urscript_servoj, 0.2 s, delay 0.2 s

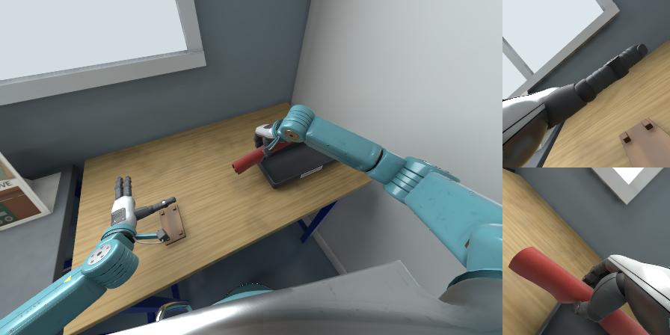R joints 53 36 -56 101 36 -68 36, 550 -146 948, 5 2 -100, 95 31 5, 26, tips 14 23 125, 22 63 126, 4 64 126. L joints 6 50 -44 128 -30 -73 89, 429 269 902, 47 6 -88, -82 -33 -47, 96, tips 123 -15 39, 27 -143 97, 4 -154 102. Torso joints 359. Base. Head -12 52. Camera 125 -15 1409, 61 -12 -78, -20 -98 0
servoj([0.9283, 0.6235, -0.9759, 1.7553, 0.6269, -1.1785, 0.6212]) # right
rq_move(186) # right
set_thumb([0.014, 0.023, 0.125]) # right
set_index([0.022, 0.063, 0.126]) # right
set_middle([0.004, 0.064, 0.126]) # right
servoj([0.1064, 0.8671, -0.7742, 2.2375, -0.5277, -1.2795, 1.5558]) # left
rq_move(0) # left
set_thumb([0.123, -0.015, 0.039]) # left
set_index([0.027, -0.143, 0.097]) # left
set_middle([0.004, -0.154, 0.102]) # left
set_torso([0.359])
set_base([0.000, 0.000, 0.0000])
set_head([-0.2023, 0.9003])

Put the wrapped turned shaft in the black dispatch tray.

servoj([0.8847, 0.8223, -0.8945, 1.7076, 0.7872, -1.0481, 0.4618]) # right
rq_move(226) # right
set_thumb([0.018, 0.055, 0.114]) # right
set_index([0.021, 0.043, 0.118]) # right
set_middle([0.005, 0.053, 0.121]) # right
set_thumb([0.123, -0.016, 0.040]) # left
set_index([0.026, -0.143, 0.097]) # left
set_middle([0.004, -0.153, 0.102]) # left
set_base([0.000, 0.000, 0.0002])
